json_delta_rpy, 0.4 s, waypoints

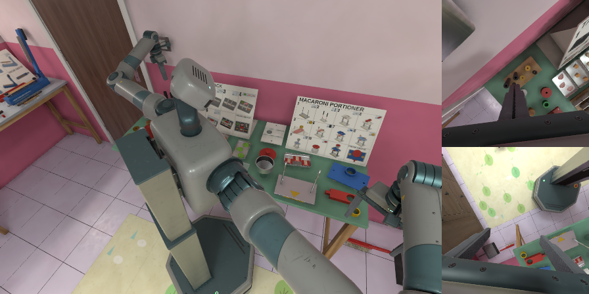R 346 -491 318, 0 0 -100, 0 100 0, 128. L 273 842 257, 7 0 -100, 4 -100 0, 2. Base. Camera -127 -495 987, 34 60 -73, 83 -56 -7

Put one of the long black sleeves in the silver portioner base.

{"right": {"position": {"x": 0.6, "y": -1.0, "z": -0.1}, "rotation": {"roll": 0.1, "pitch": 0.0, "yaw": -0.1}}, "left": {"position": {"x": -21.7, "y": 39.3, "z": -91.3}, "rotation": {"roll": 0.0, "pitch": -0.1, "yaw": 0.9}, "grip": 0.25}, "base": {"forward": 0.1, "left": 0.1, "turn_left": 0.0}}
